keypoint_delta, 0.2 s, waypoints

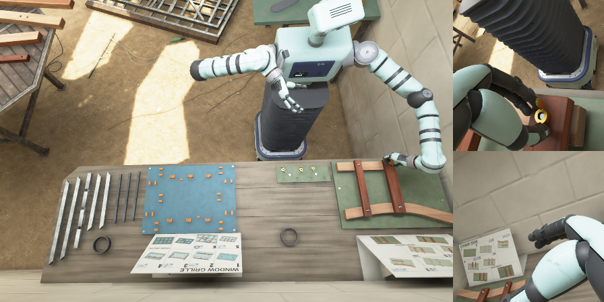R 239 800 506, 91 35 -22, -24 1 -97, 81, tips 13 -10 103, 18 89 104, 3 90 105. L 744 1200 379, 9 99 -8, 76 -12 -64, 20, tips 12 -23 104, 20 -55 106, 5 -55 105. Base. Camera 2136, -5 93 36, 100 5 0

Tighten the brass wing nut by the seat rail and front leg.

R500500500t500500500 L504489492488504533498498498t502488497i499507498m500505498 B500500500
